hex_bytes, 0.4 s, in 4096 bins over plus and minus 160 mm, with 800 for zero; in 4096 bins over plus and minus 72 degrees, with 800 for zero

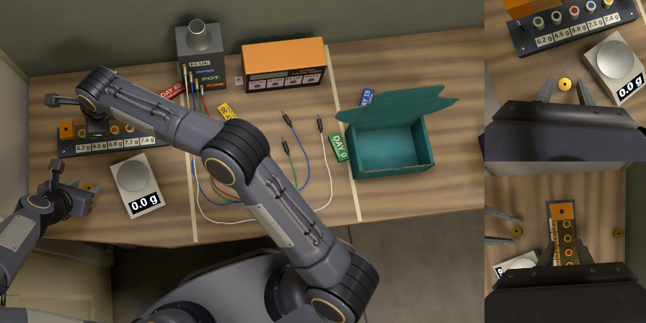R -348 1029 382, -34 94 3, -13 -8 99, 42. L -373 1091 246, 14 87 46, 96 0 -29, 46. Base. Camera 1965, 0 96 27, 100 0 0

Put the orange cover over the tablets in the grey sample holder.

84C82D93F800800800AD780080080080080080095B800800800
